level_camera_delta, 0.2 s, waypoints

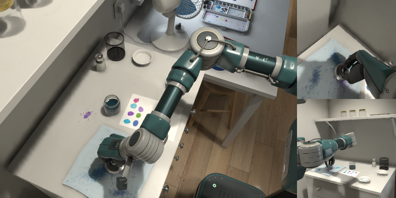R -94 772 265, 0 100 0, -92 0 39, 19, tips 15 29 124, 21 61 125, 3 65 126, -12 58 122, -28 60 109. Camera 816, 2 84 55, 100 -3 0

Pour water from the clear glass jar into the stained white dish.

R499476504499500500526t500485500i500517500m500514499r500519500l500519500
